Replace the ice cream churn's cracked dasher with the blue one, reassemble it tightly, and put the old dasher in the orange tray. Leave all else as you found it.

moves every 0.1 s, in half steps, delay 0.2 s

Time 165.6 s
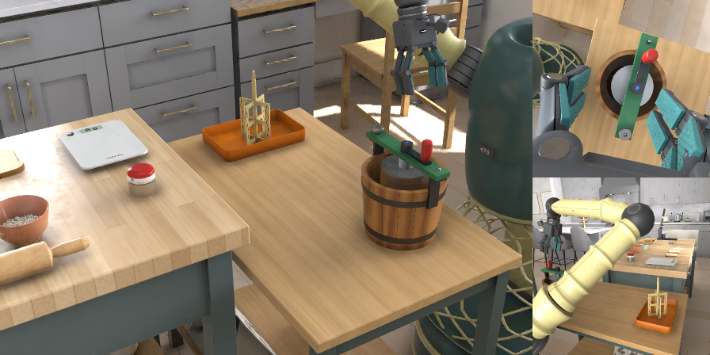C530 R583659631515594471412499452080e536623760

hold
hold
hold
hold
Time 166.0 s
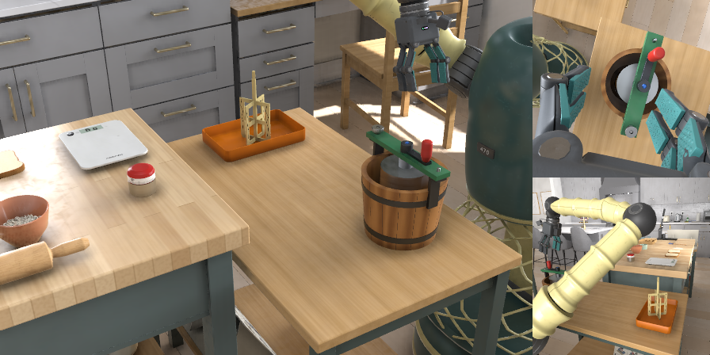C530 R584660632516594471412500452080e536623761

hold
hold
hold
hold
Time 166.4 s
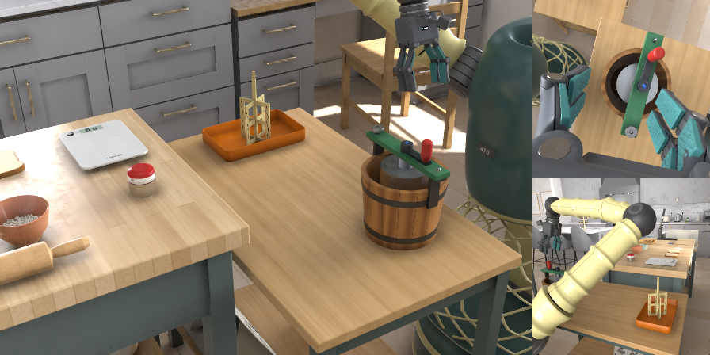C530 R584660632516594471412500452080e536623761

hold
hold
hold
hold
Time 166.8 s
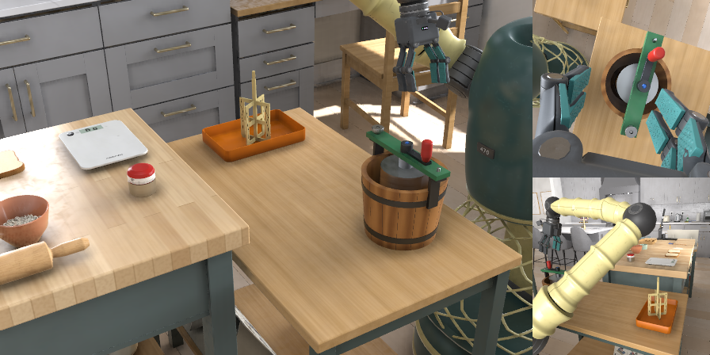C530 R584660632516594471412500452080e536623761

done
